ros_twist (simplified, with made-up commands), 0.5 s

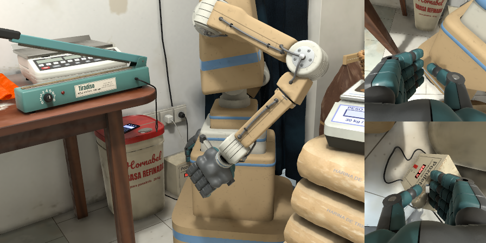R 255 -395 210, 51 0 -86, 86 0 51, 19, tips 0 -22 179, 43 23 183, 14 23 183, -14 23 183, -43 23 183. L 79 308 443, 44 -54 -72, -66 -74 14, 7, tips 0 18 180, 43 -15 183, 14 -15 183, -14 -15 183, -43 -15 183. Camera -139 1586 1120, 21 -92 -33, -98 -20 -5

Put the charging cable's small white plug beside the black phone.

right_twist: {linear: {x: 0.000, y: 0.000, z: 0.000}, angular: {x: 0.00, y: 0.00, z: 0.00}}
right_gripper: {position: 0.009}
right_thumb: {thumb_x: 0.000, thumb_y: 0.010, thumb_z: -0.002}
right_index: {index_x: 0.000, index_y: -0.007, index_z: -0.001}
right_middle: {middle_x: 0.000, middle_y: -0.007, middle_z: -0.001}
right_ring: {ring_x: 0.000, ring_y: -0.007, ring_z: -0.001}
right_little: {little_x: 0.000, little_y: -0.007, little_z: -0.001}
left_twist: {linear: {x: 0.000, y: 0.000, z: 0.000}, angular: {x: 0.00, y: 0.00, z: 0.00}}
left_gripper: {position: 0.008}
left_thumb: {thumb_x: 0.000, thumb_y: 0.000, thumb_z: 0.000}
left_index: {index_x: 0.000, index_y: 0.000, index_z: 0.000}
left_middle: {middle_x: 0.000, middle_y: 0.000, middle_z: 0.000}
left_ring: {ring_x: 0.000, ring_y: 0.000, ring_z: 0.000}
left_little: {little_x: 0.000, little_y: 0.000, little_z: 0.000}
